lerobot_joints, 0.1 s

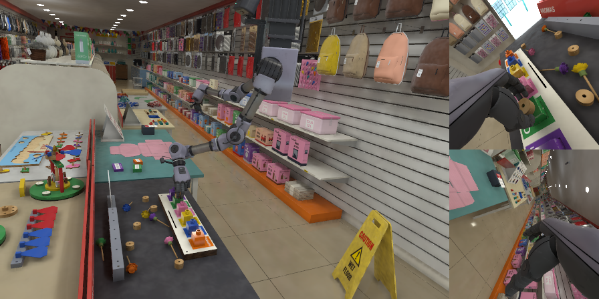R joints 39 38 50 158 69 -154, 542 -698 329, -35 -46 -82, 62 -77 16, 96, tips 15 -12 123, 26 105 124, 5 106 125, -16 106 122, -40 102 103. L joints 16 -5 52 -35 -90 129, 419 328 90, 1 -1 -100, 50 -86 1, 38, tips 14 -20 124, 23 -73 125, 5 -74 125, -11 -40 66, -27 -38 59. Torso joints 696. Base. Camera 52 1654 745, 11 -95 -28, -99 -14 8
{"right_j1.pos": 39.5, "right_j2.pos": 37.7, "right_j3.pos": 49.5, "right_j4.pos": 157.5, "right_j5.pos": 68.6, "right_j6.pos": -153.6, "right_grip.pos": 100, "right_thumb_x.pos": 15.0, "right_thumb_y.pos": -12.0, "right_thumb_z.pos": 123.1, "right_index_x.pos": 25.9, "right_index_y.pos": 105.4, "right_index_z.pos": 124.4, "right_middle_x.pos": 5.0, "right_middle_y.pos": 106.3, "right_middle_z.pos": 125.3, "right_ring_x.pos": -16.1, "right_ring_y.pos": 106.2, "right_ring_z.pos": 121.7, "right_little_x.pos": -39.7, "right_little_y.pos": 102.0, "right_little_z.pos": 103.2, "left_j1.pos": 16.3, "left_j2.pos": -4.6, "left_j3.pos": 52.2, "left_j4.pos": -34.6, "left_j5.pos": -90.3, "left_j6.pos": 129.1, "left_grip.pos": 40, "left_thumb_x.pos": 14.5, "left_thumb_y.pos": -20.1, "left_thumb_z.pos": 124.1, "left_index_x.pos": 22.8, "left_index_y.pos": -73.1, "left_index_z.pos": 124.9, "left_middle_x.pos": 5.0, "left_middle_y.pos": -73.8, "left_middle_z.pos": 125.2, "left_ring_x.pos": -11.3, "left_ring_y.pos": -39.9, "left_ring_z.pos": 65.7, "left_little_x.pos": -27.1, "left_little_y.pos": -37.9, "left_little_z.pos": 59.0, "t1.pos": 695.8, "forward.pos": 0.0, "left.pos": 0.0, "turn_left.pos": 0.0}

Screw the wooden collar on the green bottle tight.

{"right_j1.pos": 39.6, "right_j2.pos": 37.7, "right_j3.pos": 49.4, "right_j4.pos": 157.5, "right_j5.pos": 68.6, "right_j6.pos": -153.6, "right_grip.pos": 100, "right_thumb_x.pos": 15.0, "right_thumb_y.pos": -12.0, "right_thumb_z.pos": 123.1, "right_index_x.pos": 25.9, "right_index_y.pos": 105.4, "right_index_z.pos": 124.4, "right_middle_x.pos": 5.0, "right_middle_y.pos": 106.3, "right_middle_z.pos": 125.3, "right_ring_x.pos": -16.1, "right_ring_y.pos": 106.2, "right_ring_z.pos": 121.8, "right_little_x.pos": -39.7, "right_little_y.pos": 102.0, "right_little_z.pos": 103.2, "left_j1.pos": 27.2, "left_j2.pos": -1.8, "left_j3.pos": 38.0, "left_j4.pos": -18.7, "left_j5.pos": -98.3, "left_j6.pos": 153.7, "left_grip.pos": 40, "left_thumb_x.pos": 14.6, "left_thumb_y.pos": -19.8, "left_thumb_z.pos": 124.0, "left_index_x.pos": 22.6, "left_index_y.pos": -72.8, "left_index_z.pos": 124.9, "left_middle_x.pos": 5.0, "left_middle_y.pos": -73.9, "left_middle_z.pos": 125.1, "left_ring_x.pos": -11.5, "left_ring_y.pos": -40.2, "left_ring_z.pos": 65.5, "left_little_x.pos": -27.2, "left_little_y.pos": -38.0, "left_little_z.pos": 58.8, "t1.pos": 695.8, "forward.pos": 0.0, "left.pos": 0.0, "turn_left.pos": 0.0}
